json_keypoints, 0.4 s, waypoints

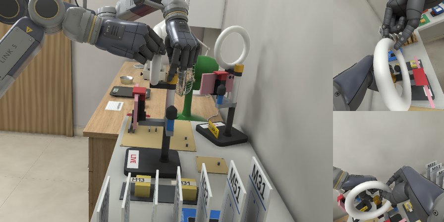R 582 28 331, 46 73 -50, 89 -41 22, 8, tips 16 31 124, 15 62 126, 7 45 63, -10 43 56, -22 42 51. L 613 101 263, -6 -3 -100, -56 83 0, 5, tips 1 -33 124, 27 -61 125, 6 -45 69, -10 -42 61, -22 -41 55. Camera 734 -658 453, -15 92 -35, 98 20 9
{"right": {"points": [526.4, -60.1, 390.8, 569.4, 33.7, 327.9, 593.9, 22.4, 333.9], "thumb": [15.5, 31.0, 124.1], "index": [15.3, 62.0, 125.7], "middle": [6.9, 45.2, 62.7], "ring": [-10.1, 43.2, 55.7], "little": [-21.9, 41.6, 51.1]}, "left": {"points": [620.0, 105.4, 382.3, 606.3, 111.5, 262.6, 620.1, 91.0, 262.5], "thumb": [1.2, -33.4, 123.6], "index": [27.4, -61.3, 125.3], "middle": [6.4, -44.9, 69.1], "ring": [-9.9, -42.2, 61.2], "little": [-22.0, -40.8, 55.3]}}

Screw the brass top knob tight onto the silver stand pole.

{"right": {"points": [526.7, -60.1, 390.7, 573.0, 32.1, 328.6, 590.8, 23.9, 333.0], "thumb": [16.3, 43.1, 120.8], "index": [17.2, 49.2, 121.7], "middle": [6.9, 45.3, 62.7], "ring": [-10.2, 43.5, 55.4], "little": [-21.4, 41.2, 50.8]}, "left": {"points": [620.5, 105.2, 382.6, 606.4, 111.9, 262.9, 621.1, 90.1, 262.8], "thumb": [-3.3, -31.4, 124.3], "index": [32.3, -62.5, 124.9], "middle": [6.4, -44.9, 69.2], "ring": [-9.9, -42.1, 61.3], "little": [-21.5, -40.8, 54.5]}}
